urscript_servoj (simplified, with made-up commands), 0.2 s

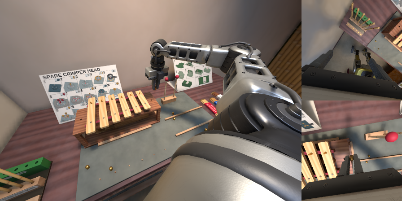R joints 102 78 -100 99 -91 87 39, 423 -433 207, 9 -3 -100, -32 -95 0, 13. L joints -14 136 38 95 136 -99 30, 371 291 454, 0 0 -100, 0 -100 0, 110. Torso joints 479. Base. Head -46 40. Camera 99 -61 521, 53 -55 -64, -72 -70 0
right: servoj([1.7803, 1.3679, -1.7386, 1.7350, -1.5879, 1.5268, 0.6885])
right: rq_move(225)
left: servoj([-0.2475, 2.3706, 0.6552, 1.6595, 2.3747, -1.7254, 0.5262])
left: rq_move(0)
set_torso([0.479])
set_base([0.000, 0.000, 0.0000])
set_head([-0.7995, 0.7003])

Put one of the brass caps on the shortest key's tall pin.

right: servoj([1.7695, 1.2158, -1.7447, 1.6933, -1.5730, 1.5067, 0.8377])
right: rq_move(255)
left: servoj([-0.2464, 2.3707, 0.6551, 1.6583, 2.3756, -1.7265, 0.5257])
set_base([0.000, 0.000, 0.0002])
set_head([-0.7980, 0.7000])
